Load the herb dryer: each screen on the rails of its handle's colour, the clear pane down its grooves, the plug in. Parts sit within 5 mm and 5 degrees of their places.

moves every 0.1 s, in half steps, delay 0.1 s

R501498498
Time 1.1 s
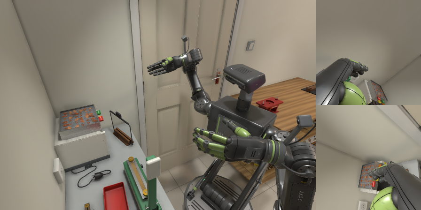C530 R500570472427506432439538569096t515488623i521606624m504606625r487607622l472604602e554596550 L541578355447503585585507553096t515512623i521394624m504394625r487393622l472396602e610652330

R501496498 L501496498
R500486500e500488500 L501486498e500488500
R500474500e499476502 L501474498e500476500
R501464498e499464502 L500464500e500466500
R501456498e500458500 L500456500e500458500
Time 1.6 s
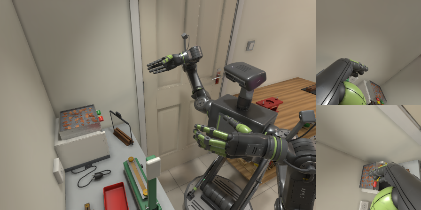C530 R500565472427506432439538569096t515488623i521606624m504606625r487607622l472604602e554591550 L541573355447503585585507553096t515512623i521394624m504394625r487393622l472396602e610647330

R501446498e503452497 L501448498e498448499
R501446498e503454497 L501448498e498450499
R501456498e501460498 L501458498e500458500
R502462501e502462501 L501460498e500462500
R502460501e500460503 L501458498e500460500
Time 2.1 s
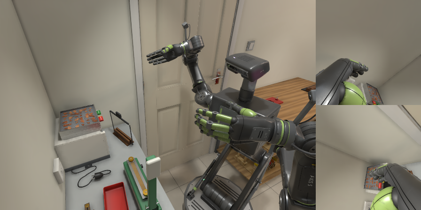C530 R500552472427506432439538569096t515488623i521606624m504606625r487607622l472604602e555579550 L541560355447503585585507553096t515512623i521394624m504394625r487393622l472396602e609634330

R501456498e499458502 L502456501e500458500
R501456498e500458500 L502458501e500460500
R501456498e500458500 L501458498e500458500
R503458500e500460500 L501458498e500458500
R502458501e500460500 L503458500e500460500
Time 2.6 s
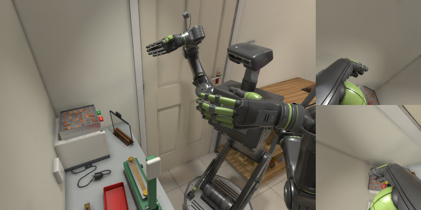C530 R499541472427506432439538569096t515488623i521606624m504606625r487607622l472604602e555568550 L541549355447503585585507553096t515512623i521394624m504394625r487393622l472396602e609623330

R502458501e500460500 L503458500e500460500
R503460500e499460502 L503460500e500462500
R503458500e500458500 L502458501e500460500
R503456500e500458500 L502456501e500458500
R503460500e499460502 L503460500e500462500
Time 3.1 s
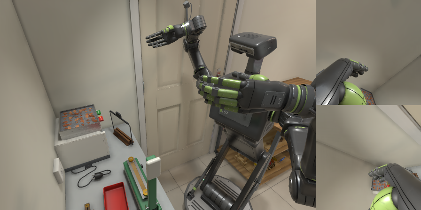C530 R500529472427506432439538569096t515488623i521606624m504606625r487607622l472604602e555556550 L541536355447503585585507553096t515512623i521394624m504394625r487393622l472396602e609611330

R503470500e495466503 L503470500e504472501
R502482501e496480502 L502484501
R502494501
hold
hold
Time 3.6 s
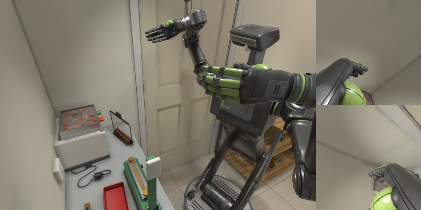C530 R499526472427506432439538569096t515488623i521606624m504606625r487607622l472604602e554552550 L541534355447503585585507553096t515512623i521394624m504394625r487393622l472396602e610608330

hold
hold
B500500498
B500502489
B500504476
B500506463
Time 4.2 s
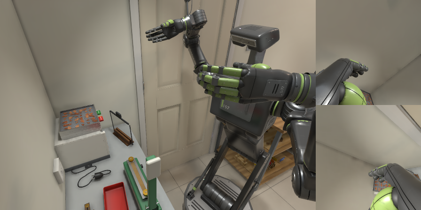C530 R500526474425506434440538571096t515488623i521606624m504606625r487607622l472604602e558552552 L539534356449503586586507551096t515512623i521394624m504394625r487393622l472396602e606608330

B499508453
B499509443
B500511434
B500512428
L503498497 B500512426
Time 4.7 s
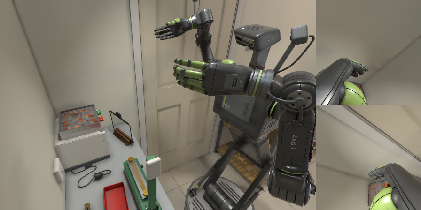C530 R511526493413506451456538581096t515488623i521606624m504606625r487607622l472604602e585552557 L525534370468503595594507532096t515512623i521394624m504394625r487393622l472396602e583608330

B500512425
B500512427
B499511430
B499510436
B500509444
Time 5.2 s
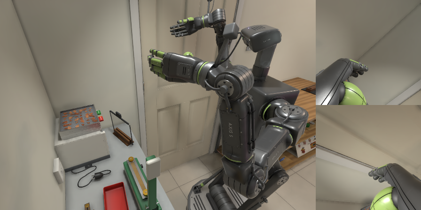C530 R530526515403506476480538590096t515488623i521606624m504606625r487607622l472604602e619552557 L510534392495503600600507505096t515512623i521394624m504394625r487393622l472396602e556607338

B500508455
B500506466
B499503479
B500501491
hold
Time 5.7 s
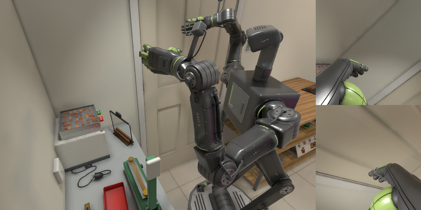C530 R542526523401506489492538592096t515488623i521606624m504606625r487607622l472604602e633552553 L505534404508503600599507492096t515512623i521394624m504394625r487393622l472396602e546607344

R502498501
hold
hold
hold
hold
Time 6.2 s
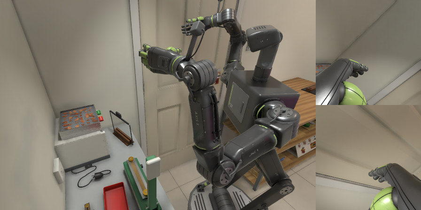C530 R542526523401506489492538592096t515488623i521606624m504606625r487607622l472604602e633552553 L505534404508503600599507492096t515512623i521394624m504394625r487393622l472396602e546607343

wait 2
Lr500502500
Li501500500m501500500r500520501l501508504
Li502500500m502500500r501552487l503537506
Lr502563458l507561486
Li502500500r502544447l507556457
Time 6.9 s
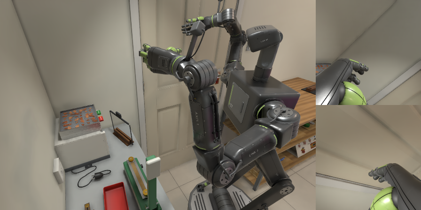C530 R542526523401506489492538592096t515488623i521606624m504606625r487607622l472604602e633552553 L505534404508503600599507492096t515512623i523395624m506394625r488444609l474433608e546607343

Lr502516459l505528452
Lr501502485l501504470
Lr500500498l500499493
Lr500500498l500500498
Rr500499500 Lr500499497l500500498
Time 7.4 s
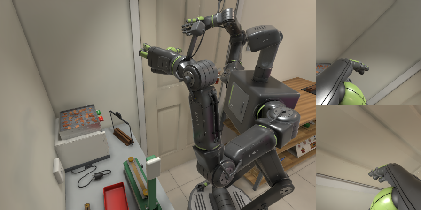C530 R542526523401506489492538592096t515488623i521606624m504606625r487607622l472604602e633552553 L505534404508503600599507492096t515512623i524395624m506394625r490460570l479461562e546607343

Ri501500500m501500500r500480501l501492504 Ll500500498
Ri502500500m502500500r501448487l503463506 Lr500500498
Rr502436457l507439486
Ri502500500r502456447l507444457
Rr502484459l505472452
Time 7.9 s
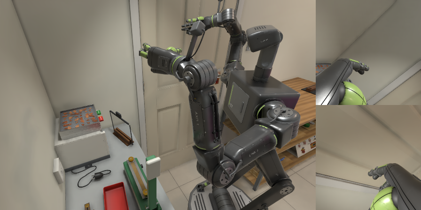C530 R542526523401506489492538592096t515488623i523605624m506606625r489541585l478544591e633552553 L505534404508503600599507492096t515512623i524395624m506394625r490460566l479461560e546607343

Rr501498485l501496470
Rr500500498l500501493
R501500498t500505501i500493501m500494500r500500497l500500497 Lt500495501i500507501m500506500
R495508493497496497500t500512501i500485501m500488500l500500498 L502502504497498497500t500488501i500515501m500512500
R486520488491494492500t500512501i500486501m500488500 L500506513492494494500t500488501i500514501m500512500
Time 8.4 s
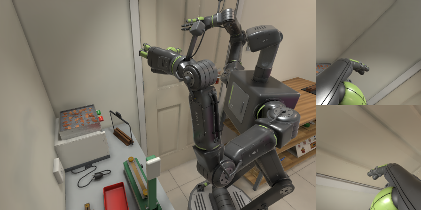C530 R541527523401507488492539592091t515493624i524598626m506601625r490540567l479539560e632552554 L505534405507504600600506492092t515507624i524402626m506399625r490460566l479461560e546607343

R475534484485490490500t500513500i500489500m500488500 L497510521488492487500t500487500i500511500m500512500
R463546476478484486500t500512500i500489500m500488500 L497514529483490483500t500488500i500511500m500512500
R449562470472480481500t500513500i500489500m500488500 L496516533480488480500t500487500i500511500m500512500
R443574465467476477500t500513500i500489500m501488500 L494520535478486479500t500487500i500511500m500512500
R443586456460474473500t500512500i500488500m501488500 L494522535478486479500t500488500i500512500m500512500
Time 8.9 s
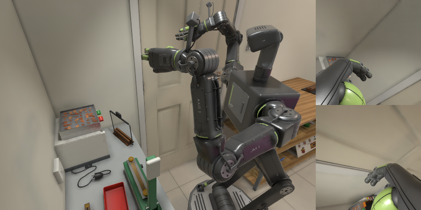C530 R529542515406517470486560579053t515512624i524580626m506582625r490540566l479539559e623553557 L504539413499520598599490503053t515488624i524420626m506418625r490460566l479461560e545599343

R445592451451474471500t500510500i500488500m500488500 L496522536478486479500t500490500i500507500m501512500
R452592449445478472500t500509500i500488500m500488500 L497522534477484481500t500492500i500506500m501505500
R458588448443480475500t500509500i500494500m500493500 L497524534477484481500t500498500i500503500m500505500
R465582449440482475500t500508500i500496500m500495500 L497526534478486479500t500497500i500503500
R471576451438486474500t500503500m500496500 L498528533480486480500t500497499i500503499m500504499
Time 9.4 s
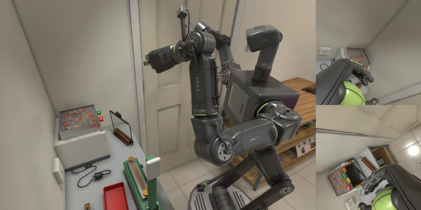C530 R516566501419516443493593535025t515527624i524566626m506567625r490540566l479539559e609563564 L501547422492541591594473520033t515478624i524430626m506430625r490460566l479461560e542588348

R472568455437492475500i500498500m500499500 L498530533479486482500t501486497i499508498m500507498r500500497l500500498
R473564458437494478500t500507498i499495498m500495498r500501498l500500499 L498532530477486481500t500499500i500500499m501500500r500500499l500500499e496460523
R476560464436498480500t500502500i500500499m500499500r500501500l501500500 L498532530477486481500i500498501m500498501r500500501l500499500e500452521
R476558469436504480500t500501500i500501500l500500501 L499534528477484481500r500500502l500500501e504452517
R475556476436508480500r500500501l500500501 L499538528477484481500r500500501e503452524
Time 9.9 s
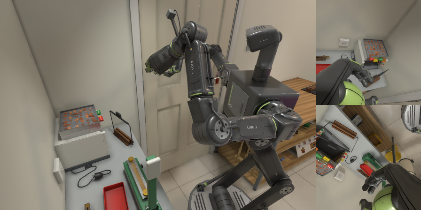C530 R508584491422495437513596476018t515531624i524563625m506564625r490541566l479539559e600580569 L500558431489561579584463540029t515474624i524431626m507431625r490460566l479461559e542576355

R475556484437510481500 L499538528479484482500e504456527
R474560491439516479500 L501542527479484482500e502460531
R474564496440520481500 L499544526476486482500e503462534
R479572500442522479500 L501548524476486482500e503460539
R480580504443526478500e504554498 L502550523477484483500e507460538
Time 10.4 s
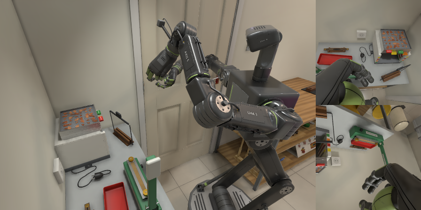C530 R499601491411479459520563425019t515530624i524564625m506564625r490541566l479539560e599598570 L499571438491578562570461560030t515475624i524431626m506431625r490460566l478461560e543565363

R486590507447532476500 L503554524477484483500e508462541
R492600506450534476500 L505556522477484483500e507464548
R502608501452534473500 L503560521477484483500e507468553
R511612496457536471500 L503564518476484485500e506476558
R522612487461536469500 L506566518476484485500e505482562
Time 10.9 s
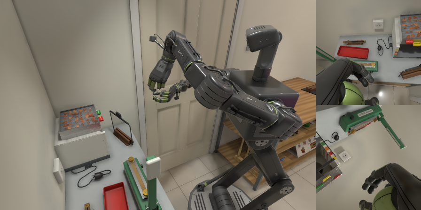C530 R497633494400494502498513401019t515530624i524564625m506564625r490541566l479539560e602619566 L500590444497592539552468579030t515475624i524431626m506431625r490460566l478461560e545556376

R531608476463534469500 L508570515476484485500e504488564
R539598467469530471500 L507568511478486486500e496506560
R542588463474526472500 L506562508481488489500e492520553
R541570461477522475500 L506548505485490493500
R537550463483518480500 L506532502490494497500
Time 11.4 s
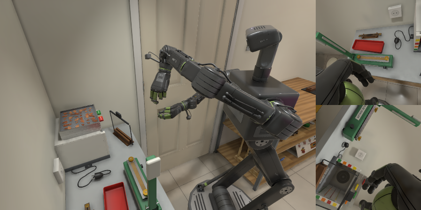C530 R506658487405521523474491404019t515530624i524564625m506564625r490541566l479539560e606640556 L501606447502597523540478589030t515475624i524431626m506431625r490460566l478461560e544558390

R527532471488512487500 L504514501496496499500
R518520481492508491500 L504502498498498499500
R511508491497504495500 L503498497
hold
R501498498
